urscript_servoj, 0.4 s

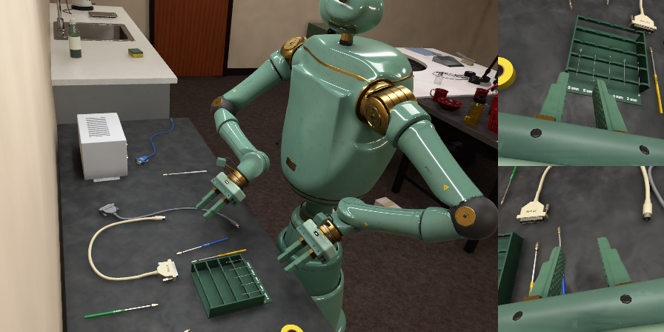R joints 53 15 -101 103 22 -97 -54, 430 21 92, 78 15 -60, 17 -98 -3, 40. L joints -14 72 -50 136 122 70 80, 299 306 106, 81 1 -59, 1 -100 -1, 30. Torso joints 408. Camera 760 968 816, -38 -79 -49, -92 37 11
servoj([0.9330, 0.2551, -1.7662, 1.7996, 0.3805, -1.6901, -0.9482]) # right
rq_move(162) # right
servoj([-0.2387, 1.2645, -0.8735, 2.3748, 2.1338, 1.2245, 1.3902]) # left
rq_move(186) # left
set_torso([0.408])

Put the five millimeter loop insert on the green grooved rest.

servoj([0.9327, 0.2550, -1.7656, 1.8002, 0.3816, -1.6915, -0.9485]) # right
servoj([-0.2457, 1.2784, -0.8716, 2.3830, 2.1277, 1.2290, 1.4003]) # left
